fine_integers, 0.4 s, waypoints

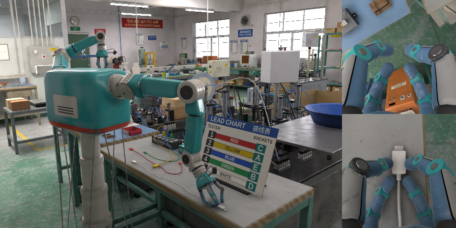R 36 -737 18, -18 -69 -71, -55 66 -51, 21, tips 0 -19 123, 19 0 123, 0 16 121, -16 0 122. L 426 357 510, 0 -1 -100, 1 -100 1, 24, tips 0 19 123, 19 0 123, 0 -19 123, -19 0 123. Base. Camera -963 -1273 628, 78 59 -21, 60 -80 -2
3625,-73696,1769,6636,-25131,9424,2146,0,-1915,12345,1868,0,12349,0,1571,12145,-1607,0,12162,42577,35747,51026,31312,82,-3,2406,0,1875,12301,1858,0,12285,0,-1871,12311,-1855,0,12286,0,0,0

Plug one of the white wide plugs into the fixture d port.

3653,-73700,1370,6672,-25155,9372,2171,0,-1417,12346,1368,0,12349,0,1624,12444,-1574,0,12449,42563,35622,51064,31323,82,-10,2399,0,1848,12332,1888,0,12297,0,-1902,12323,-1885,0,12298,-1,-1,1
